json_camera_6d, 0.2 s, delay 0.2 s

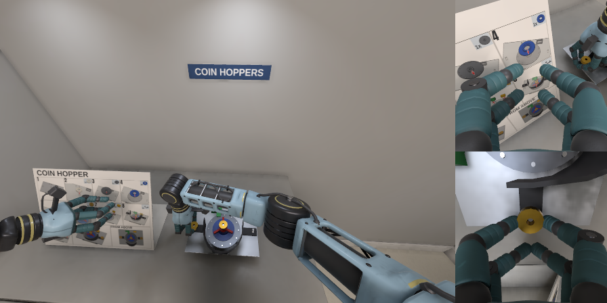R -148 279 601, 1 77 63, -6 63 -77, 22, tips 19 -20 130, 19 19 131, -19 7 126, -19 -7 126. L -369 171 480, 46 2 89, 83 35 -44, 18, tips 18 17 130, 19 -17 131, -19 -17 131, -19 17 131. Base. Camera 664, 0 -78 -63
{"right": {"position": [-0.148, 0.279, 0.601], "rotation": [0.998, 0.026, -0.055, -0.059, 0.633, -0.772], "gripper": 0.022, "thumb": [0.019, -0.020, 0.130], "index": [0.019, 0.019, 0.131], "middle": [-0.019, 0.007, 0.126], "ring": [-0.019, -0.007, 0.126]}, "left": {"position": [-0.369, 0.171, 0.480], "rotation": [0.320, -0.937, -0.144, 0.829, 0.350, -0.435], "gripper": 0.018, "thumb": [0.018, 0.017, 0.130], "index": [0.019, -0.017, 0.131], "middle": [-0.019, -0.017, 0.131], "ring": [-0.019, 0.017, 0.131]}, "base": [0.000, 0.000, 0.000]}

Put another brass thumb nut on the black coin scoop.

{"right": {"position": [-0.148, 0.279, 0.602], "rotation": [0.998, 0.027, -0.054, -0.059, 0.632, -0.773], "gripper": 0.032, "thumb": [0.019, -0.025, 0.131], "index": [0.019, 0.024, 0.131], "middle": [-0.019, 0.011, 0.127], "ring": [-0.019, -0.011, 0.127]}, "left": {"position": [-0.369, 0.171, 0.480], "rotation": [0.321, -0.936, -0.144, 0.829, 0.351, -0.435], "gripper": 0.018, "thumb": [0.018, 0.017, 0.130], "index": [0.019, -0.017, 0.131], "middle": [-0.019, -0.017, 0.131], "ring": [-0.019, 0.017, 0.131]}, "base": [0.000, 0.000, 0.000]}
